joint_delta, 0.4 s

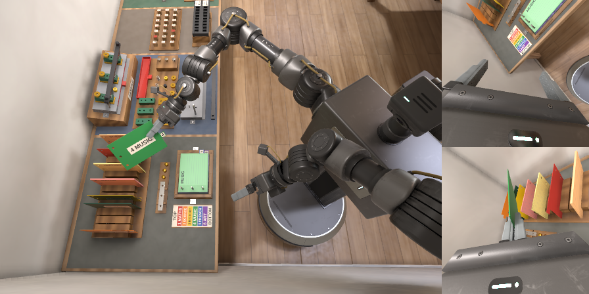R joints 96 85 -96 116 -21 -18 -43, 602 -459 242, 92 20 -34, -5 -80 -60, 1. L joints 147 -12 -106 117 -55 2 128, 431 -96 285, 59 -19 -78, -79 1 -61, 110. Torso joints 676. Base. Camera 575 22 1063, -18 -34 -92, -85 53 -3

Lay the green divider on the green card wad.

R465519495430550810580499 B500500500
